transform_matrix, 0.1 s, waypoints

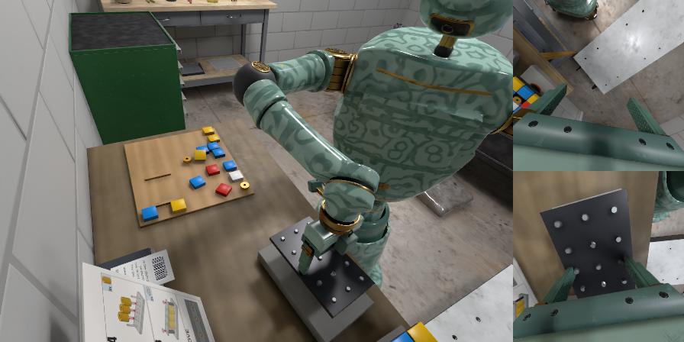R 528 -111 115, 0 0 -100, -84 54 0, 89. L 506 356 257, 0 0 -100, 0 100 0, 110. Base. Camera 882 -148 625, -70 -25 -67, -40 91 7
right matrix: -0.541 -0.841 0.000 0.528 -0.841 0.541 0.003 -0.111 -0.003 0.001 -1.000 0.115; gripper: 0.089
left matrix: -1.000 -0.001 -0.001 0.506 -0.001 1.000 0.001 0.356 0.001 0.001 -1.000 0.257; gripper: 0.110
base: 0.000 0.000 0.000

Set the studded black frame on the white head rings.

right matrix: -0.541 -0.841 0.000 0.528 -0.841 0.541 -0.001 -0.112 0.000 0.000 -1.000 0.113; gripper: 0.079
left matrix: -1.000 -0.001 0.000 0.506 -0.001 1.000 0.000 0.355 0.000 0.000 -1.000 0.257
base: 0.000 0.000 -0.001
